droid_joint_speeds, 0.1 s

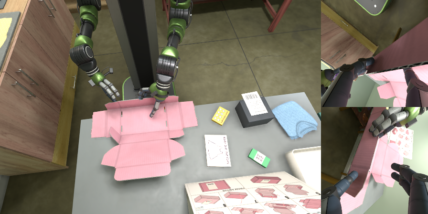R joints 3 -34 127 14 -72 -44, 385 -134 88, 73 53 -42, 30 31 90, 75, tips 0 -47 145, 12 45 147, -12 45 147. L joints -19 -13 112 6 -67 -119, 405 3 49, -7 -65 -75, 84 37 -40, 76, tips 0 75 146, 12 -8 147, -12 -26 147. Torso joints 659. Base. Camera 843 67 819, -46 1 -89, 12 99 -5

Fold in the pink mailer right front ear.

[0.50, 0.63, -0.34, 0.50, -0.78, -0.91, 0.40, 0.000, 0.000, 0.000, 0.000, 0.000, 0.000, 0.000, 0.000, 0.000, 0.00, 0.01, -0.01, 0.00, 0.00, 0.00, 0.38, 0.000, 0.000, 0.000, 0.000, 0.000, 0.000, 0.000, 0.000, 0.000, 0.000, 0.000, 0.000, 0.00]
